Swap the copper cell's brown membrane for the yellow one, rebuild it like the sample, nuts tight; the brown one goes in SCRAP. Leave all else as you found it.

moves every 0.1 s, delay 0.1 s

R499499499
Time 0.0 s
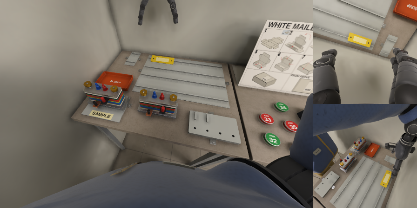C555 R501553421500600499400500497152t500408677i515590678m485590678e577454340 E498555

B496497502
B486491507
B473482513
B463474518
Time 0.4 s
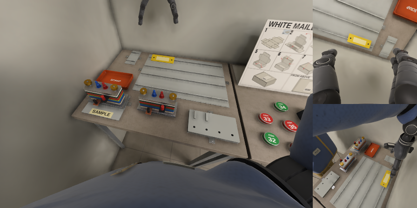C555 R501554421500600499400500498152t500408677i515590678m485590678e578453339 E498555

B456469521
B453468522
B456470521
B464475518
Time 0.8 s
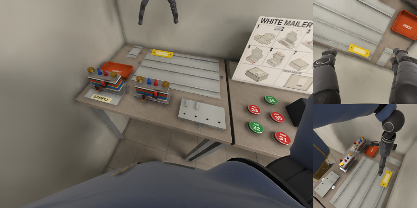C555 R501553421500600499400500498152t500408677i515590678m485590678e577453341 E498555

B475483512
B488492506
hold
hold
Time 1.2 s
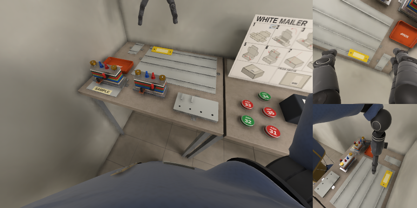C554 R501553422500600499400500498152t500408677i515590678m485590678e576454341 E498555

hold
hold
hold
hold
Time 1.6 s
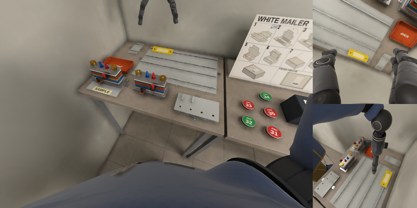C555 R501553421500600499400500498152t500408677i515590678m485590678e577454340 E498555

hold
hold
hold
hold
E503493
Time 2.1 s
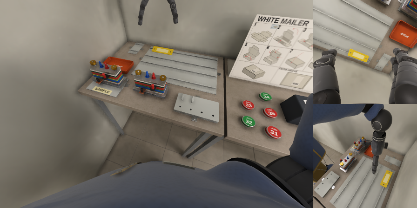C555 R501553421500600499400500498152t500408677i515590678m485590678e578454340 E498555

E511472
E522444
E530424
E530425
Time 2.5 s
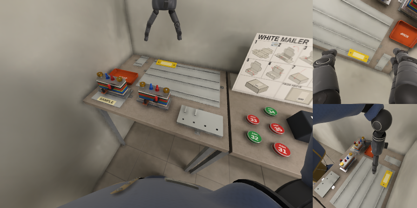C547 R511555419500600499400500503152t500408677i515590678m485590678e583456334 E501547

E521448
hold
hold
hold
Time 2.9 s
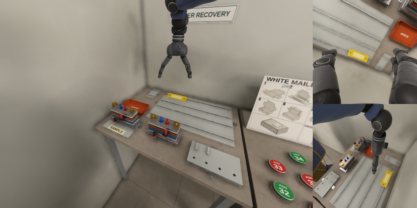C534 R528559415500600499401500512152t500408677i515590678m485590678e592459324 E507534

hold
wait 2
R498501489500494500500t500504500i500496500m500496500
R497504478500487500500t500512500i500488500m500488500
R497507466500480500500
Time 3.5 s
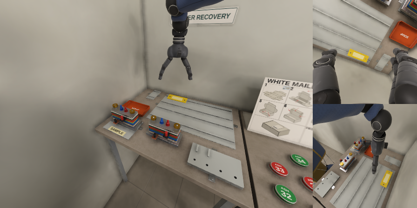C534 R528560414500600499400500509152t500409677i515589678m485589678e593459323 E507534

R497509458500474500500t500510499i500490499m500490499e521493483
R496511452500470500500t500508499i500490499m500490499e522491480
R495511449500468500500t500507500i500489500m500489500e522492480
R495512447500468500500t500506500i500488500m500488500e522494481
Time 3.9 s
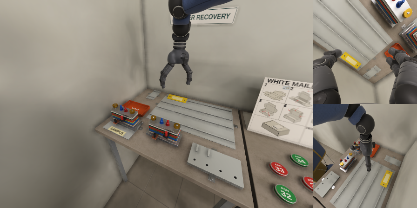C534 R527564397500600500404500473129t500423677i515574678m485574678e601456315 E507534

R495512447500468500500t500506500i500488500m500488500e520495481
R496512448499467500500t500507500i500488500m500488500e519496482
R495512447499467500500t500508500i500488500m500488500e518497483
R495512447499468501500t500508500i500488500m500488500e517497484
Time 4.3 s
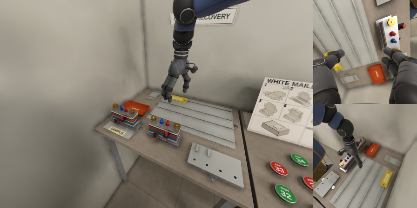C534 R526570376501600501427501432106t500431677i515560678m485560678e609452307 E507534

R496512449499469500500t500509500i500488500m500488500e515497485
R496511454499471500500t500509500i500488500m500488500e513498487
R496509460499475500500t500510500i500488500m500488500e511500490
R497506471499482500500t500509500i500488500m500488500e508500494
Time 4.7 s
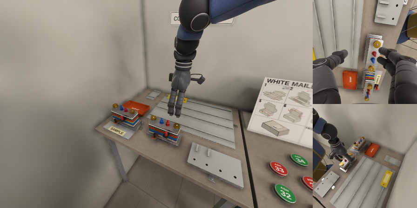C534 R524575355500600501465501406082t500441677i515546678m485546678e615450300 E507534

R497503481499489500500t500511500i500488500m500488500e506501497
R498501491499495501500t500512500i500488500m500488500e505501499
Rt500512500i500495500m500495500e504502500
Rt500512500i500495500m500495500
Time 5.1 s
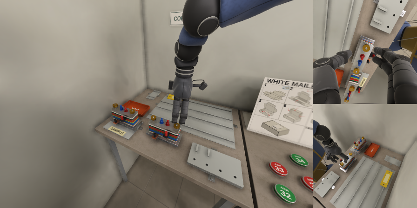C534 R524578346500600500483500401055t500454677i515532678m485532678e617450297 E507534

Rt500512500i500498500m500498500
Rt500503499i500496499m500496499
Rt500513496i500489497m500489497
Rt500503500i500499500m500499500
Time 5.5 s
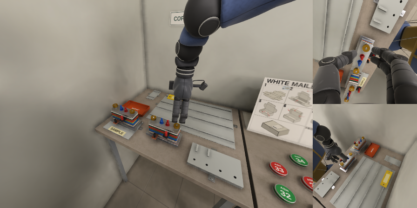C534 R524578346499600500483500401038t500467677i515527678m485527678e617450297 E507534

Rt500512497i500493498m500493498
R498498498t500498502i500506502m500506502
hold
hold
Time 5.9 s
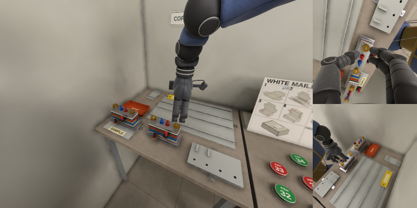C534 R524578346499600500483500401023t500476674i515522676m485522676e617450297 E507534

Rt500498501
hold
hold
R499501499500508499500
R499503499500517499500
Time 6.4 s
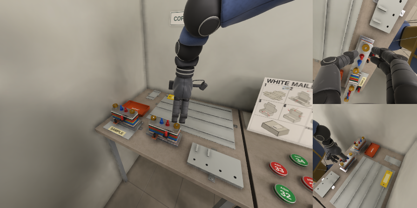C534 R524577346499600500483500401034t500471677i515527678m485527678e617450297 E507534

R499506499500526500500
R500508499500533500500e505509508
R500510498500539500500e503508509
R499511498500542500500e503509510
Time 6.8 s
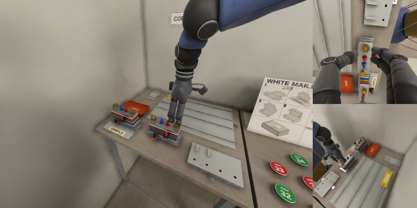C534 R524580346500600500450500413034t500471677i515527678m485527678e618452300 E507534

R499510498500538500500e504510511
R500511499500532500500e504510511
R500513499500523500500e503510511
R499514499500515500500e502510511
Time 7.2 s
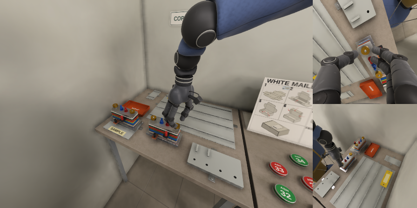C534 R524585345500600500412500452034t500471677i515527678m485527678e618456304 E507534

R499514499500507500500e501509510
R499511499
R499508499500500500500
R499506499
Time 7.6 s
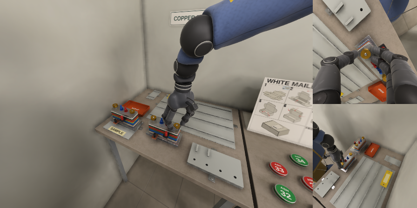C534 R524591345500600500406500465034t500471677i515527678m485527678e618459308 E507534

hold
hold
R501498499t500505500i500497500m500496500
R501495499i500496500
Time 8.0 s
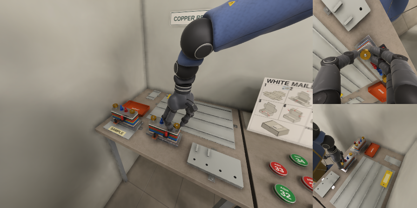C534 R524592345500600500406500465033t500471677i515527678m485527678e619460309 E507534

R500495499t500505500i500495500m500495500
R499496499t500505500i500496500m500495500
Rt500505500i500496500m500495500
Rt500505500i500495500m500499500
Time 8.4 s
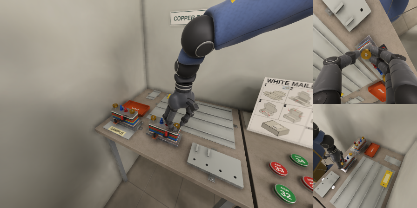C534 R525591345500600500406500465023t500477677i515523678m485523678e619459308 E507534

Rt500506498i500496499m500495499
R499499500500498500500t500518492i500487495m500486495
R499499500500487500500t500528485i500478490m500477490
R499499500500474500500t500530484i500475489m500475489e498497498
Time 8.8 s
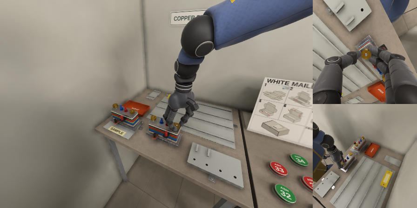C534 R525591345500600500408500462018t500480676i515521678m485521678e619459308 E507534

R498498500500468500500t500530484i500475489m500475489
R498497500501467499500t500528486i500476490
R499498499501466500500i500475490m500478491e498497497
R499498499500466500500
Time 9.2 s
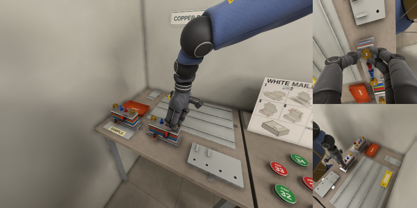C534 R524591346500600500434500425014t500482675i515521677m485517677e618458308 E507534

R499498499500466500500
R499498499501466499500e498497497
R499498499501466500500
R499498499500466500500e497496496
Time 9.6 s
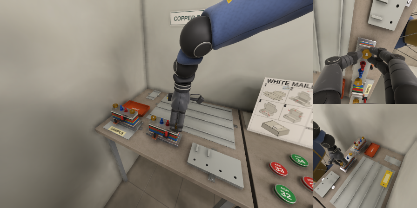C534 R524591346500600500477500403014t500482675i515520677m485518677e616456307 E507534

R499498499500466500500
R499498499501466499500
R499498499501466499500e498497497
R499498499501469500500
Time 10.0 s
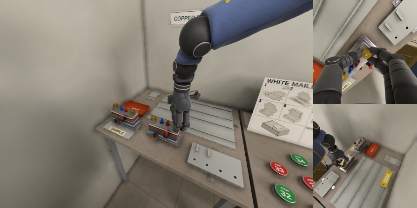C534 R523591346500600500526500403014t500482675i515520677m485518677e615455306 E507534

R500498499500480500500
hold
hold
hold
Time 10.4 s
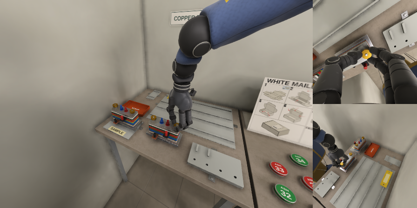C534 R523591346500600499548499412014t500482675i515520677m485518677e614454305 E507534

R499499499500500500500
hold
hold
hold
R499499499
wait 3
Rt500520491i500482493m500484494
R500498499t500506498i500494499m500495499
R500498500501500500500t500499500i500501500m500501500
R500498500t500498500i500502500m500502500
Rt500497500i500503500m500503500
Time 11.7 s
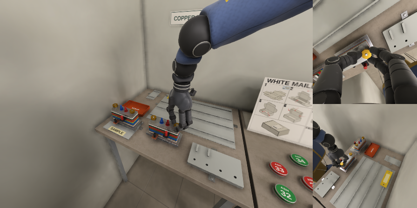C534 R523591346500600500548499412017t500481676i515521678m485519678e614454305 E507534

hold
Rm500502499
hold
Ri500499499
hold
R499499500500505500500
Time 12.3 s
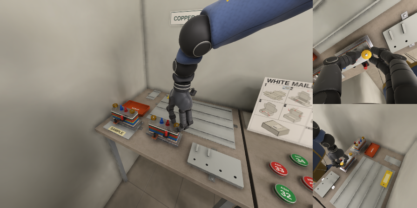C534 R523590346500600500548500412023t500478676i515524678m485523677e614454305 E507534

R500499503500523500500m500499500
R502499506500542500500e506507505
R513499503500552500500e516508498
R522499495500551500500m500494499e525509491
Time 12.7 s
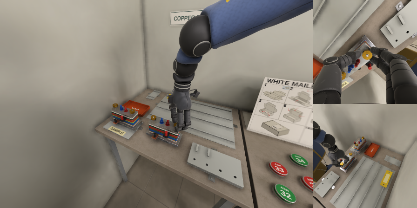C534 R524590347500600500518500402025t500478676i515524677m485527678e615455306 E507534

R514500482500533500500m500491498e520505490
R498499474m500488497
R483498486500502499500m500492498
R476498503t500498500i500501500m500501500
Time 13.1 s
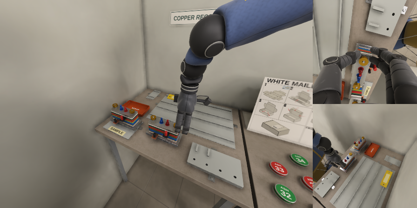C534 R528590341500600500470500405022t500478676i515523677m485522677e621456303 E507534

R470499508i500501501m500504501
R469500505t500506498e477498515
R483500513t500510498e487500510
R501498523t500509498
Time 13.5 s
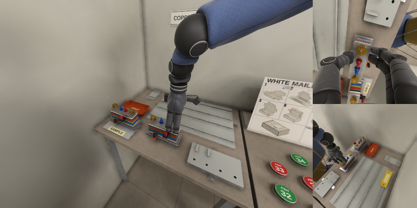C534 R518590343501600500469500405031t500470677i515525678m485523677e612455308 E507534

R517499515t500502500
R524499500t500498501
R529500492i500490498e527503484
R527499491i500488497e524502483
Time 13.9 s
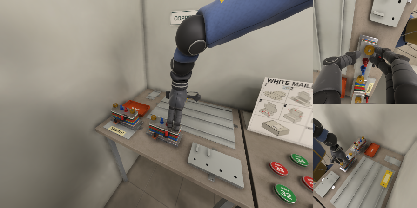C534 R523590348500600499469499405029t500477676i515534680m485524677e616457308 E507534

R513500481m500493499e515499488
R496500474t500499500i500499500m500489498e502497495
R482499486i500502501e488496505
R476498503t500499500m500499500e481498512
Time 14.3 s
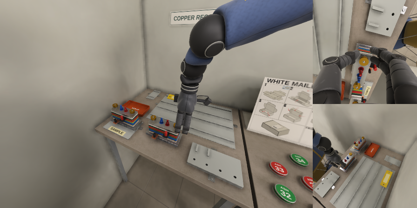C534 R528590341500600500470500405026t500475677i515522677m485525678e621456303 E507534

R471499508e478499515
R470499504t500506498e479499515
R484499513t500508498e488502512
R502499524t500508498
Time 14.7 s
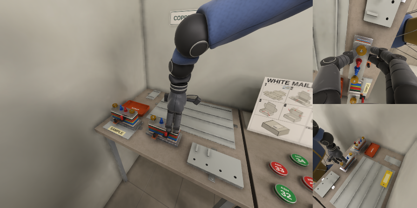C534 R519590343501600500470500405032t500469678i515524678m485524678e611454308 E507534

R516500516t500502500
R523499499t500499500
R529499492t500498501i500490498e527503483
R527499491i500488497e525502483
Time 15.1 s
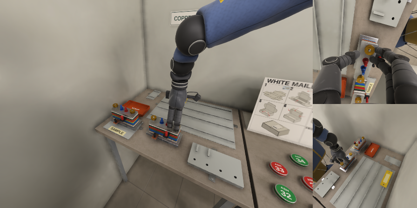C534 R523590348500600499469499405031t500476676i515534680m485524678e616457308 E507534

R513500481i500494498e515499487
R496500474i500499500m500489498
R482499486i500502501
R475498503m500498500
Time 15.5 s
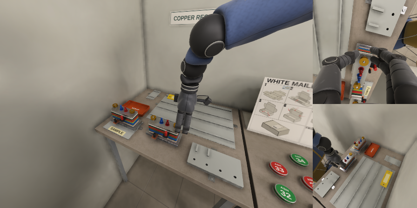C534 R528590341500600500470500405028t500474677i515523677m485526678e621456302 E507534

R471499507m500501500
R471499504t500506498m500501500e478498513
R484499513t500508498e487500509
R501498524t500508498e500505506
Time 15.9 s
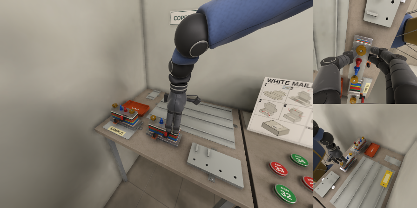C534 R519590343501600500470500405033t500469678i515525678m485525678e611455308 E507534

R516499516t500502499e514506499
R524499500t500499500e523504490
R529500492i500490498e527504485
R526499490i500488497e526504485
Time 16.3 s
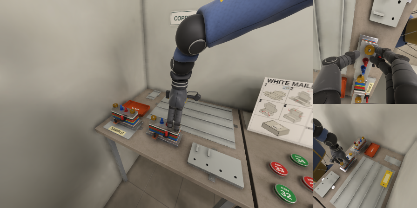C534 R523590348500600499469499405032t500475676i515534680m485525678e615456307 E507534

R513500481m500493499e515500488
R496500474i500499500m500489498
R482499485i500502500
R475498503i500502501m500498500
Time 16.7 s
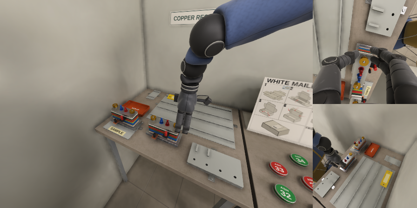C534 R528590341500600500470500405028t500474676i515523677m485526678e621456302 E507534

R471499508m500501500
R470499505t500507499e478498513
R484499513t500508498e487500509
R502498524t500508498e500504506
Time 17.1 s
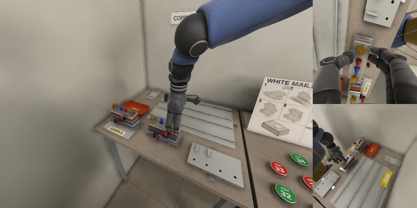C534 R518590343501600500470500405033t500469677i515525678m485525678e611454307 E507534

R517499516t500502500
R524499499t500499500
R529500492t500498501i500490498
R526499491i500488497
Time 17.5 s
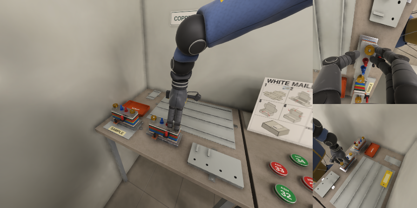C534 R523590348500600499469499405031t500475676i515534680m485525678e615456307 E507534

R512500481i500495499m500492499e513499487
R495500474i500499500m500488498e500494492
R482498485i500502501
R476498503m500499500
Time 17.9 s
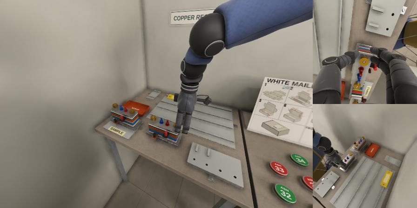C534 R528590341500600500470500405028t500474677i515523678m485526678e620455302 E507534

R472499508t500502499i500501500m500501500
R470499505t500507498e478499514
R483499513t500508498e487501510
R501499524t500507498e500505507
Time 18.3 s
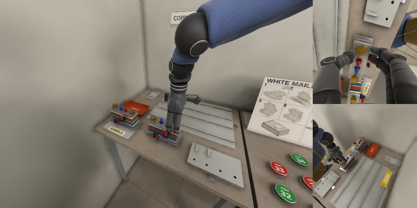C534 R519590343501600500470500405032t500469678i515525678m485524678e611454307 E507534

R517499516t500502500e515506499
R524499499t500499500e523504490
R529500492i500490498e527504485
R526500490i500488497e525504484
